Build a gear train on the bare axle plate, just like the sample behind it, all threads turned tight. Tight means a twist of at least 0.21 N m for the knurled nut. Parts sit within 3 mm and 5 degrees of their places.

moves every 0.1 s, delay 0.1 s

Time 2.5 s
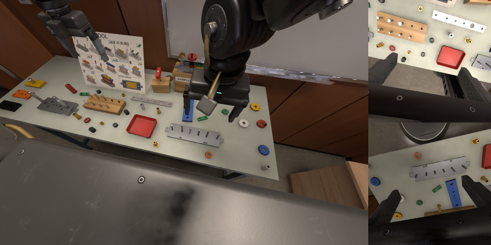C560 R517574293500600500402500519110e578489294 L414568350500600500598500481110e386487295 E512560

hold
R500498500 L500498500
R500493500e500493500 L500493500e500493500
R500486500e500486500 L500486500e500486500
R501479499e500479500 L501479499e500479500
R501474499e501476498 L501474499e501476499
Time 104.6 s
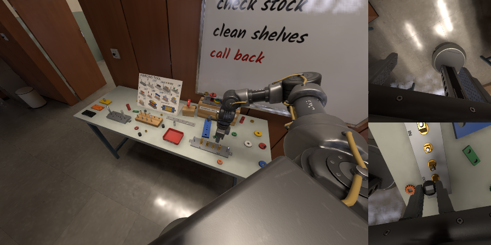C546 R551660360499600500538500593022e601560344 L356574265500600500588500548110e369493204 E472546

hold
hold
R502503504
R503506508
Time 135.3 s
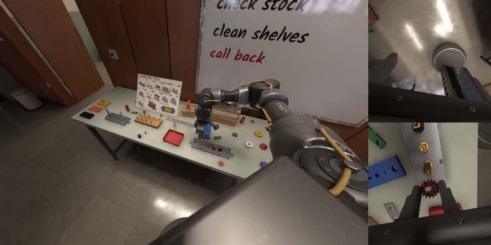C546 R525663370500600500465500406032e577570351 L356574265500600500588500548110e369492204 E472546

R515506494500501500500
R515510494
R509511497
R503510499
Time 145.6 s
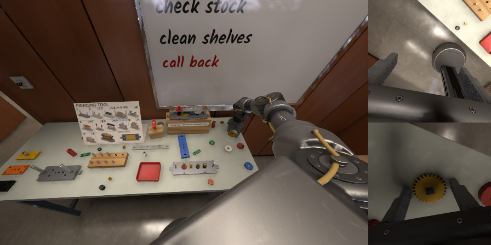C546 R591689396500600500558500419070e589582345 L356575265500600500588500548110e369493204 E472546

hold
hold
hold
hold
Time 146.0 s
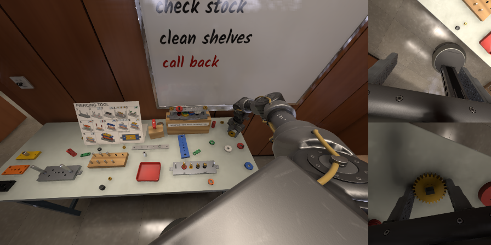C546 R591689396500600500558500419056e589582345 L356575265500600500588500548110e369493204 E472546

hold
R500494500
R500483500
R500468500
R500456499e523463497
R498448496500496500500e525458496
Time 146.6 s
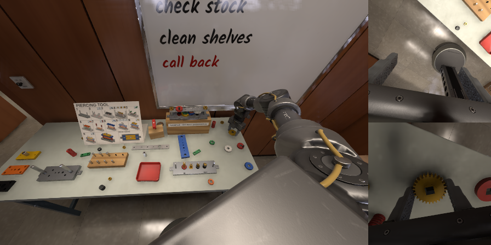C546 R591683396500600500559500419056e593577345 L356575264500600500588500548110e369493203 E472546

R493447492500489500500
R484456487500477500500
R476475481499465500500
R470490476499457500500
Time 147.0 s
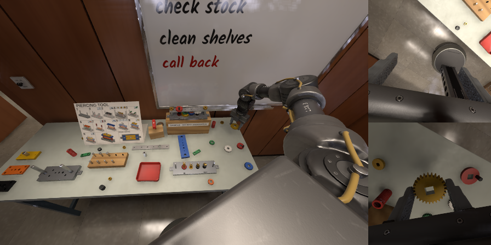C546 R588664393500600501570501429056e603561342 L356576265500600500588500548110e369493204 E472546

R468498475499454500500
R468500475500454500500
R468500475500453500500
R468500474500453500500
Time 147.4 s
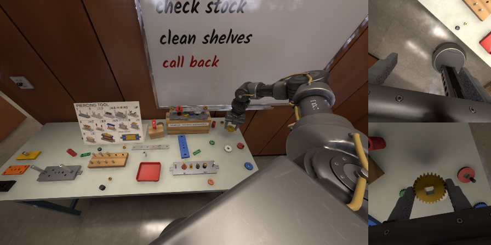C546 R576661384500600501598500482056e605557341 L356576265500600500588500548110e369493204 E472546

R468500474500453500500
R468500474500454500500
R469500475499454500500e493505503
R469500475499455500500
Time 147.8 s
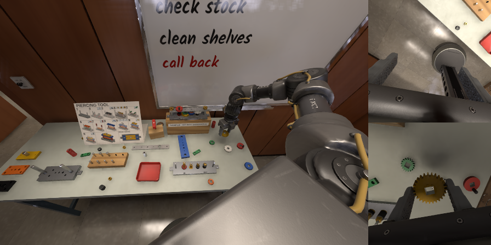C546 R563661373500600501589500546056e603556342 L356575265500600500588500548110e369493204 E472546

R471500476500456500500
R475500480500463500500
R481500485500473500500
R488500491500483500500
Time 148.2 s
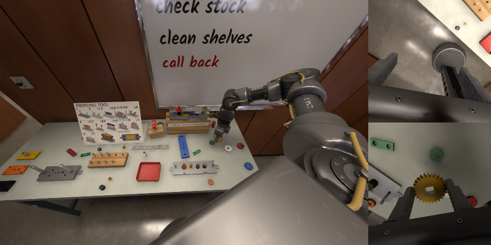C546 R552661364500600501548500588056e599557345 L356575265500600500588500548110e369493204 E472546

R495500495
hold
hold
hold
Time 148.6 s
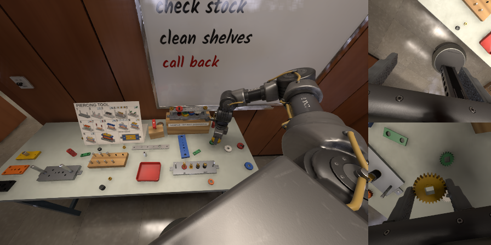C546 R549661361500600501534499594056e597557345 L356575265500600500588500548110e369493204 E472546

B499500501
B493500508
B482500523
R499498499 L501499496 B468499541
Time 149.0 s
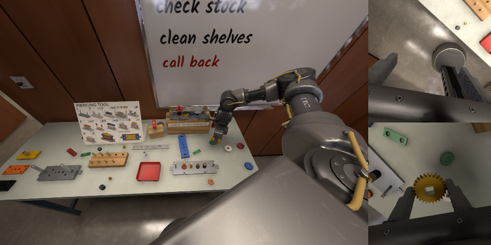C546 R549661361500600500534500594056e598557345 L356575264500600500588500548110e369493203 E472546

B457498557
L501497489 B449497566
R500497495 B443496572
B441496574
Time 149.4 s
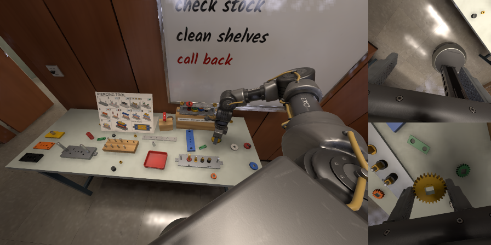C546 R549661361500600500534500594056e597557345 L356575264500600500588500548110e369493203 E472546

R501501501 B443496571
B448496564
B457497553
B468498537
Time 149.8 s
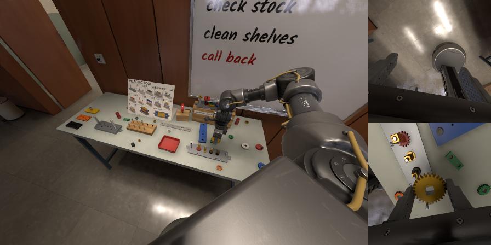C546 R548661362500600501534499594056e597557346 L356575264500600500588500548110e369493204 E472546

R500501502 L499502504 B482499520
R501503504 L499502507
L500502509
R501503504 L500501507
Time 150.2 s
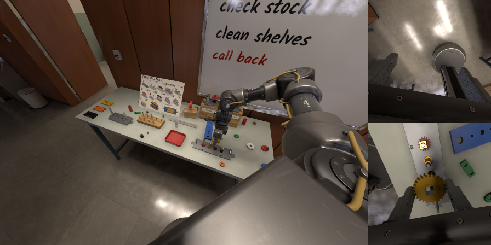C546 R549660362500600501534499594056e597557348 L356575265500600501588500548110e368494205 E472546

hold
hold
hold
hold
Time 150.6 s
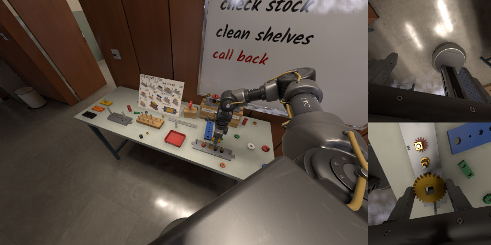C546 R549661361500600500534500594056e597557345 L356575264500600500588500548110e369493203 E472546

hold
hold
hold
hold
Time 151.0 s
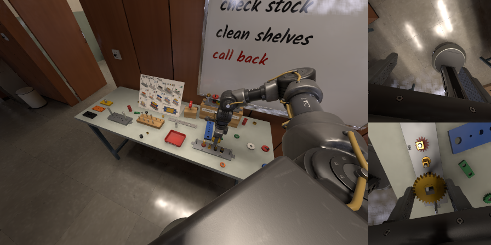C546 R549661361500600500534500594056e597557345 L356575264500600500588500548110e369493203 E472546

R502502496500501500500
R503507495500502500500
R502510497500502500500
R501510500
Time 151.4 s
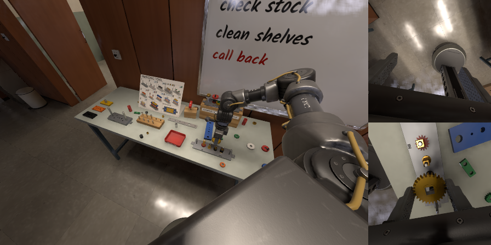C546 R550662361500600500536500593056e598558346 L356575265500600500588500548110e369493204 E472546

hold
R500502500
hold
hold
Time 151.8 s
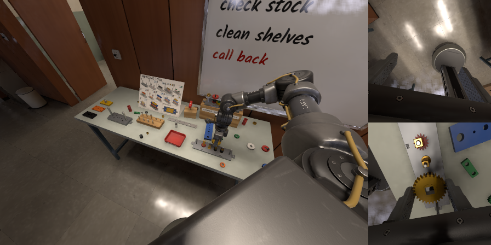C546 R550665360500600500536500593056e597559345 L356575264500600500588500548110e369493203 E472546

hold
R492503503
R484506506
R480510507
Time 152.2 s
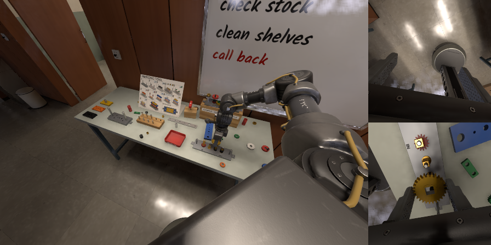C546 R549665361500600501536500593056e596560346 L356575265500600500588500548110e369493204 E472546

R483512506
R490514504
R497515502
R501515500
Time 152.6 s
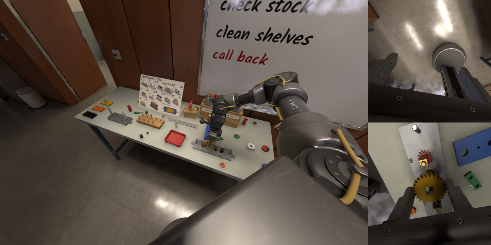C546 R542670363500600500536500593056e589563349 L356576264500600500588500548110e369493203 E472546

R501513499
R501510500
R500507500
R499505500
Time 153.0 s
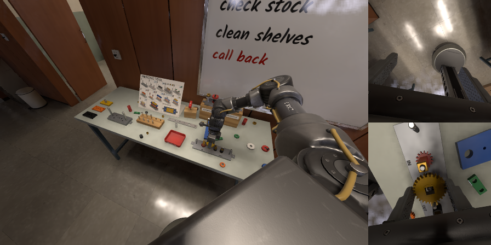C546 R542675363500600500536500593056e587566349 L356575264500600500588500548110e368493203 E472546

R500504499
R500503500
R501501500
hold
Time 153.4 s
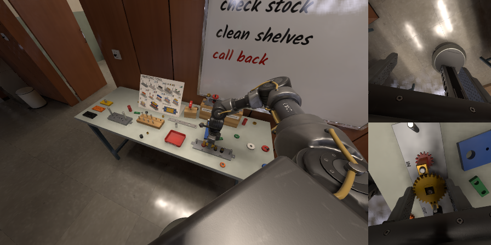C546 R542677363500600500536500593056e587567349 L356575264500600500588500548110e369493204 E472546

hold
hold
R500507500500499500500
R500514500
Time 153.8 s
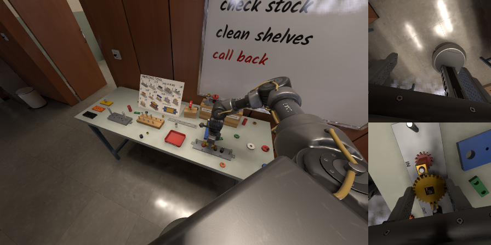C546 R542677363500600500536500593056e587567349 L356575264500600500588500548110e369493203 E472546

R500516500
R500511500
R500507500
R500506499
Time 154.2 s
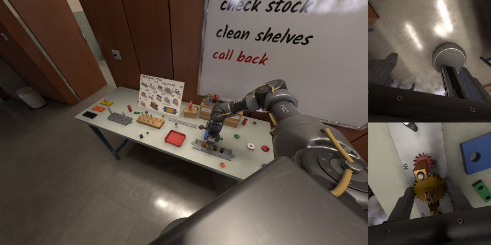C546 R542683363500600500536500593056e585571349 L356575264500600500588500548110e369493203 E472546

R500506500
R500506500
R500504500
hold
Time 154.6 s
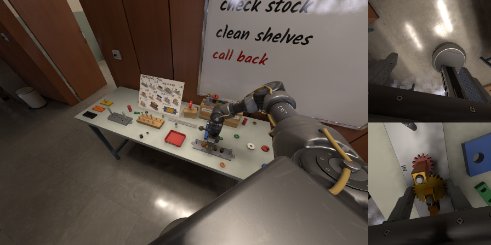C546 R542685363500600500536500593056e585572349 L356575264500600500588500548110e369493204 E472546

hold
R500500500500500500510
hold
hold
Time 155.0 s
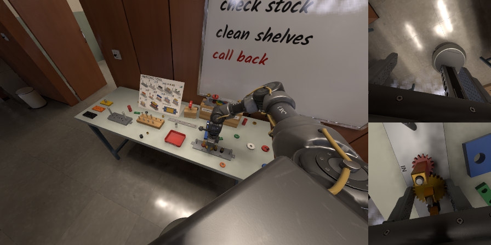C546 R542685363500600500536500593063e585573349 L356575264500600500588500548110e369493204 E472546

hold
R500498500
R500490499
R500479499
R500465500e508476501
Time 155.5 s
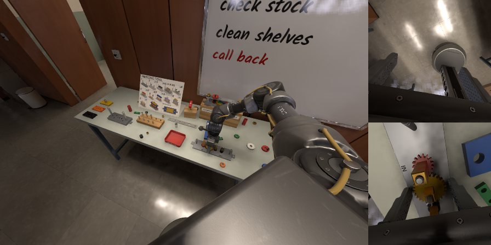C546 R542684363500600500536500593066e585572349 L356575264500600500588500548110e369493203 E472546

R500457500500502500471
R501459500500514500500
R502469500500527500500
R502483501499537500500
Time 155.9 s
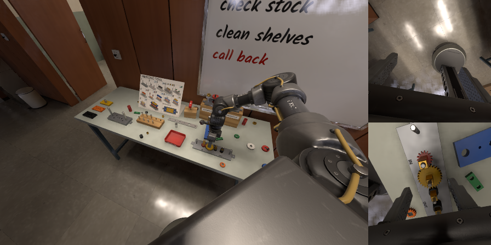C546 R542669363500600501541499591061e590562349 L356575264500600500588500548110e369493204 E472546

R502494502499539500500
R502500501499532500500
R502501500500522500500
R501500500500512500500
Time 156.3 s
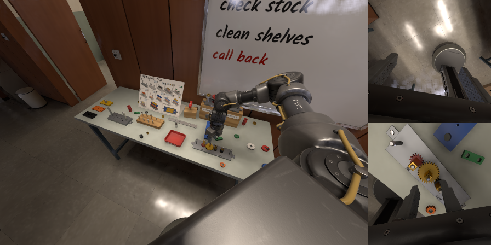C546 R543665363500600500582500558037e592562347 L356575264500600500588500548110e369493203 E472546

hold
hold
hold
hold
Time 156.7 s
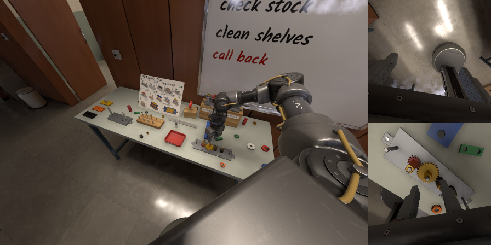C546 R544665363500600500585500552037e592562347 L356575264500600500588500548110e369493204 E472546

B501500503
B506500512
B513500526
R498500501 L498501501 B520501544
R496501502 L496502502 B526502560
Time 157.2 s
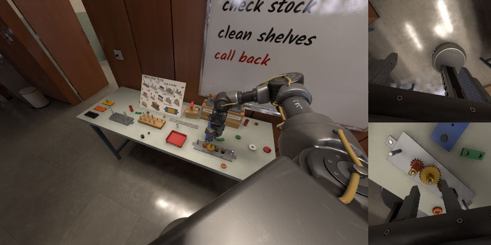C546 R543665364500600500585500552037e592562348 L356575265500600500588500548110e368493204 E472546

R495500502 L495502500 B531502572
B535503581
R498499500 B538504588
L500500498 B540505591
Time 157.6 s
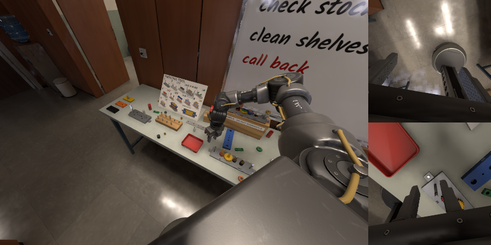C546 R543665363500600500585500552037e592562347 L356575264500600500588500548110e369493203 E472546

B540505587
R499500499 B539505582
B536504575
B532504567
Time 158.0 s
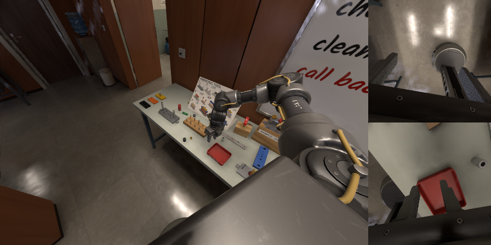C546 R543665363500600500585500552037e592562347 L356575264500600500588500548110e369493203 E472546

B528504556
R502499498 B522503543
L502499499 B515503527
R503500499 B507502512
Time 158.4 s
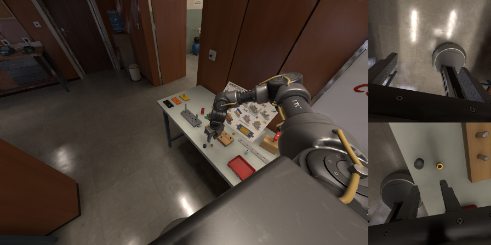C546 R543665363500600500585500552037e592562347 L356576264500600500588500548110e369493203 E472546

R504500499 L504498501
hold
hold
hold
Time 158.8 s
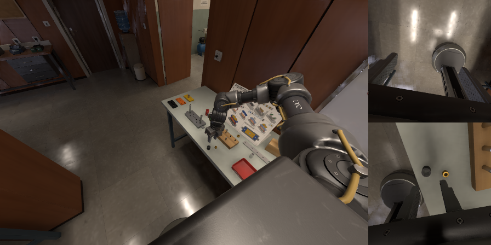C546 R543665363500600500585500552037e592562347 L356575265500600500588500548110e369493204 E472546

hold
hold
hold
hold
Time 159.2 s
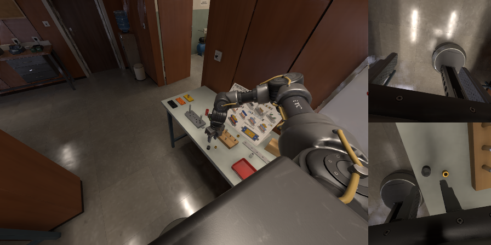C546 R544665363500600500585500552037e593562347 L356575265500600500588500548110e369493203 E472546

hold
hold
R498510500 B500500500
R496520500
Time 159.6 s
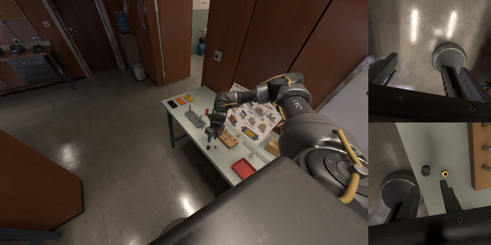C546 R543665363500600500585500552037e592562348 L356575265500600500588500548110e368493204 E472546

R495528499
R495531500500499500500
R496532500
R498530500
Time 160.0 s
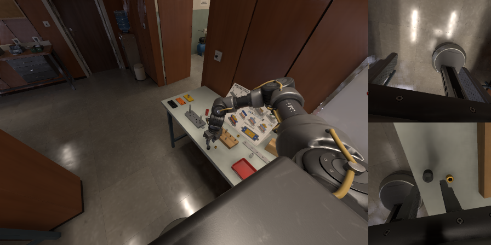C546 R542675363500600500585500553037e588568348 L356575265500600500588500548110e369493204 E472546

R499525499
R500519499
R499514500
R500511500
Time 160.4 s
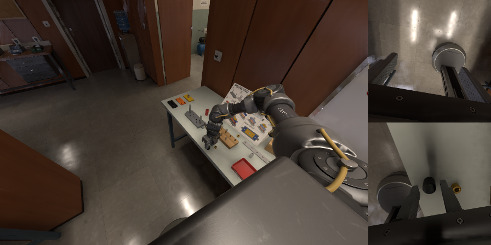C546 R541685363500600500585500553037e585575348 L356575265500600500588500548110e369493203 E472546

R500506500
hold
hold
hold
